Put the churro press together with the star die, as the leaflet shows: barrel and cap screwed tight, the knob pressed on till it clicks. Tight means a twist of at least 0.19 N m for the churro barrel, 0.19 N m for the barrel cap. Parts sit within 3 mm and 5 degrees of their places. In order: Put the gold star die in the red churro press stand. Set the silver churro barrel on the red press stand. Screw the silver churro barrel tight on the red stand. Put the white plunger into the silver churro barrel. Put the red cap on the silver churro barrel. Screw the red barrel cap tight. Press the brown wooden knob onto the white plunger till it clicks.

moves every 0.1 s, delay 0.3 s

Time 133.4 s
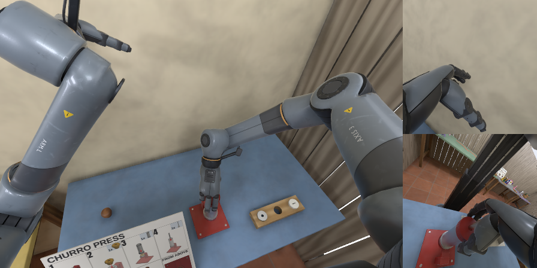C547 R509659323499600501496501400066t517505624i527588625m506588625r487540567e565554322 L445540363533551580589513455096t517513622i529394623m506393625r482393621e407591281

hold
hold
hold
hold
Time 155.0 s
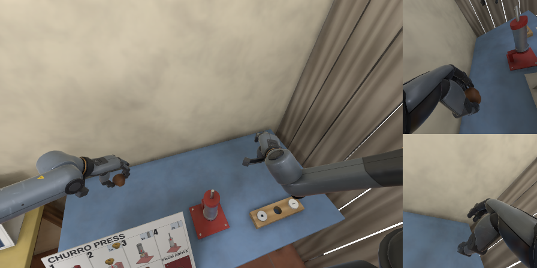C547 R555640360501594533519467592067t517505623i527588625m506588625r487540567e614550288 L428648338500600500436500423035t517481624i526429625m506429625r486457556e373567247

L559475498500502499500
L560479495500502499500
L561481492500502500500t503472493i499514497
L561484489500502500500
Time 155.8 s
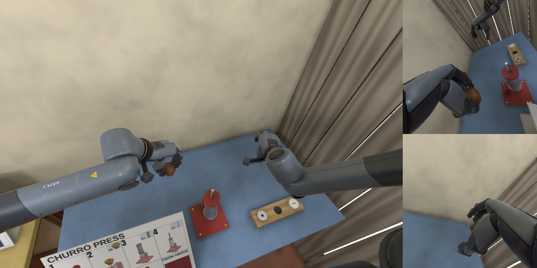C547 R555639360501594533519467592067t517505623i527588625m506588625r487540567e614549288 L479629334500600500432500427035t517481624i526429625m506429625r486457556e387580267

L553507478500501499500
L538514482
L520519489t503472493
L507515495t502475494i499512497m500513495
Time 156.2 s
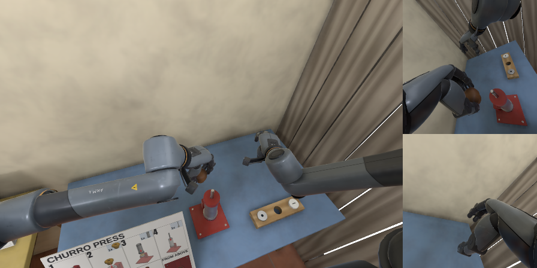C547 R555639360501594533519467592067t517505623i527588625m506588625r487540567e614549287 L504629325500600500430500428035t517481624i526430625m506429625r486457556e402589278

Lt502479495i499510498m500511496
hold
hold
hold
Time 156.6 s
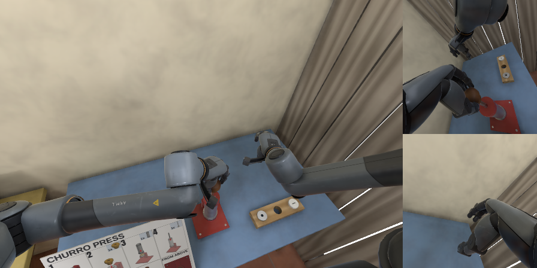C547 R555639360501594533519467592067t517505623i527588625m506588625r487540567e614549288 L510634322500600500430500429035t517481624i526429625m506429625r486457556e406594278

L500501501
L499503501
L498505501
L498505501
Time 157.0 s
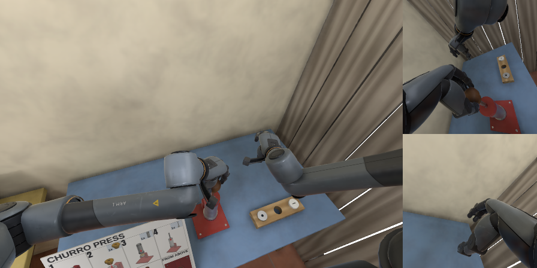C547 R555639360501594533519467592067t517505623i527588625m506588625r487540567e614549288 L510634322500600500430500429036t517481624i526429625m506429625r486457556e406594278

L498505501
L499505501
L500505500
L500505500
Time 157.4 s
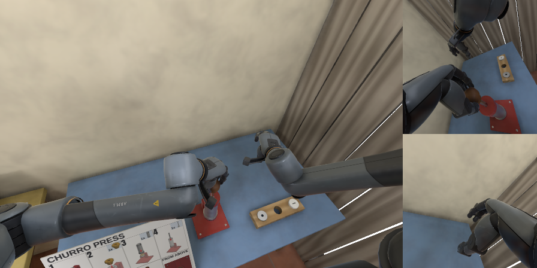C547 R555639360501594533519467592067t517505623i527588625m506588625r487540567e614549288 L509637323500600500430500429036t517481623i526429625m506429625r486457556e406594277

L500505500
L500504500
L500504500
L500505500
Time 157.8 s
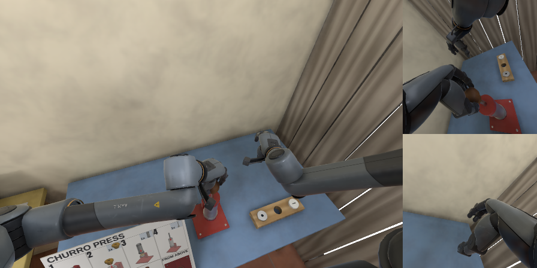C547 R555639360501594533519467592067t517505623i527588625m506588625r487540567e614549288 L509639323500600500430500429036t517481623i526429625m506429625r486457556e406595276

L500505499
L500505499
L500505500
L500505500
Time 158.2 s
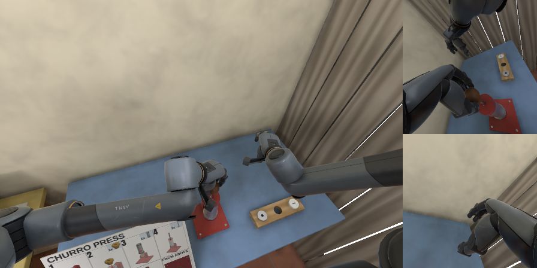C547 R555639360501594533519467592067t517505623i527588625m506588625r487540567e614549288 L509641323500600500430500429036t517481623i526429625m506429625r486457556e406596276

L500504500
L500505500t502478495i499511497m500512496
L499505500t502475494i499512497m500513496
L499505500t502472492i499513496m500514495
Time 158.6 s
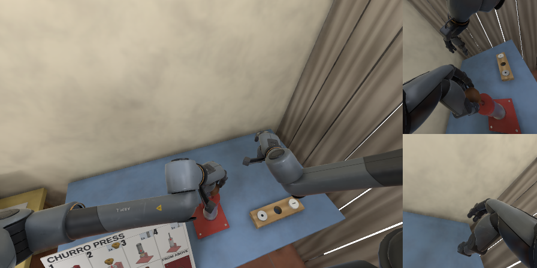C546 R555639360501594533519467592067t517505623i527588625m506588625r487540567e614549288 L509643323501600500430501429036t517481623i526429625m506429624r486457556e407596276

Lt503470492i499514496m500515495
L500500501500500500500
hold
hold
hold
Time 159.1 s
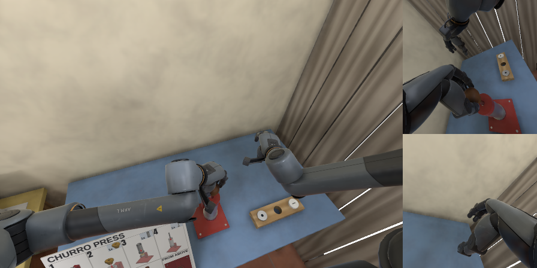C547 R555639360501594533519467592067t517505623i527588625m506588625r487540567e614549288 L509643323501600501430501429035t517481624i526430624m506429624r486457556e407596275

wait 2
L499501500499499501500t502476494i499511497m500512496
Lt501491499i500504500m500505499
L499501500500498500500t500501500i500499500m500499500
L499499500t500501500i500499500m500499500
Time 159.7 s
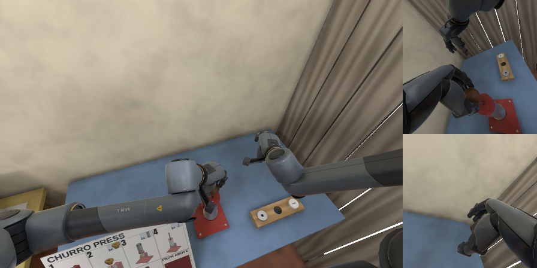C547 R555639360501594533519467592067t517505623i527588625m506588625r487540567e614549288 L509643323500600500430500428035t517481624i526430624m506429624r486457556e407596276

L500488499t500501500i500498500m500498500
L499475500501500499500t500501500i500498500m500498500
L494471499508500495500t500504500i500495500m500495500r500501501
L486474498516500491500t500508500i501489500m500490500r500501505
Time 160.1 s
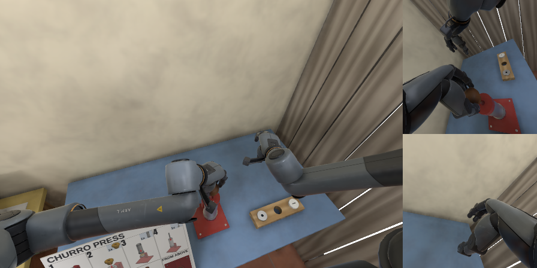C547 R555639360501594533519467592067t517505623i527588625m506588625r487540567e614549288 L509642323500600500432500427040t517484624i526428624m506427624r486457556e407596275

L478480498521500489500t500506500m500491500r500501505
L470486498521501489500r500501505
L462490498514501495500r500501505
L457492500506501501500r500501505e467474474
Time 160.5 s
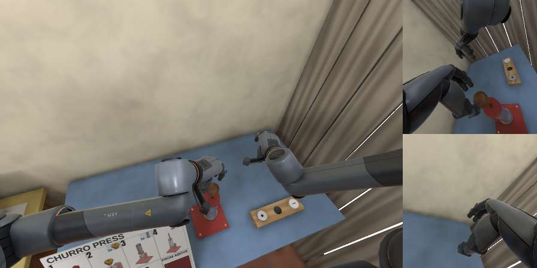C547 R554639360501594533519467592067t517505623i527588625m506588625r487540567e613549287 L505630323509598516432518429053t517489624i527420625m506420625r487458559e397596266

L463495503502500503500r500501504e472470484
L473497504500500503500e481477489
L485499502e491488494
hold
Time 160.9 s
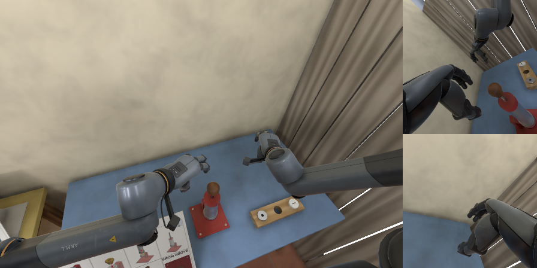C546 R555639361501594534519467592067t517505623i527588625m506588625r487540567e614549288 L488626324514594532433533434058t517491624i527417624m506416624r487459566e384588253

hold
hold
hold
hold
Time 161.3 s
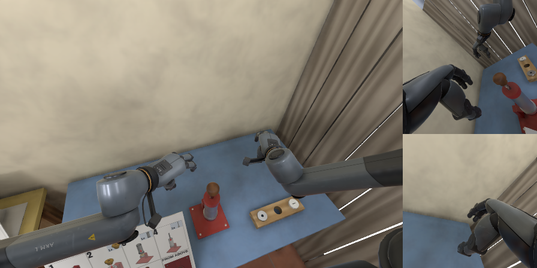C547 R555639360501594533519467592067t517505623i527588625m506588625r487540567e614549287 L484625324513594532432532434058t517491624i527417624m506416624r487460567e382585251

hold
hold
hold
hold
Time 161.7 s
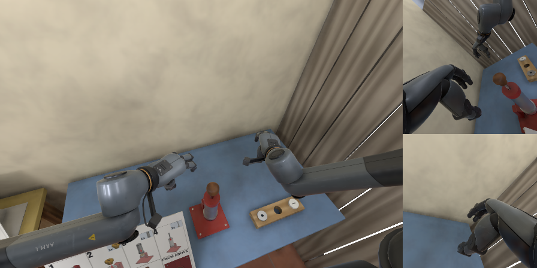C547 R555639360501594533519467592067t517505623i527588625m506588625r487540567e614549287 L484626324513594532432532434058t517491624i527417624m506416624r487460567e382585251

hold
hold
hold
hold
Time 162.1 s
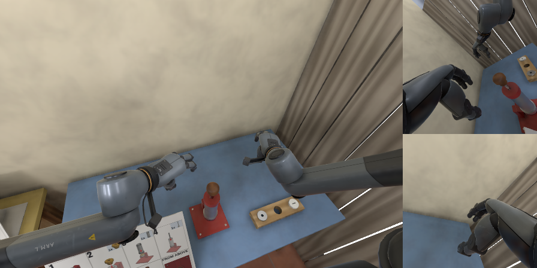C547 R555639360501594533519467592067t517505623i527588625m506588625r487540567e614549288 L484625324513594532432532434058t517491624i527417624m506416624r487460567e382585252

hold
hold
hold
hold
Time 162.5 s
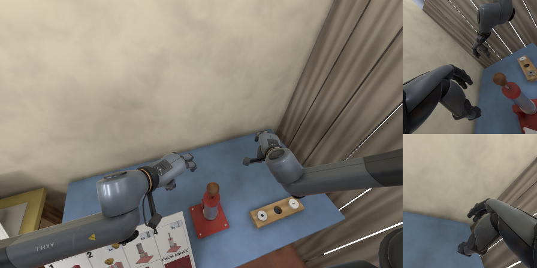C547 R555639360501594533519467592067t517505623i527588625m506588625r487540567e614549288 L484625324513594532432532434058t517491624i527417624m506416624r487460567e382585252

done
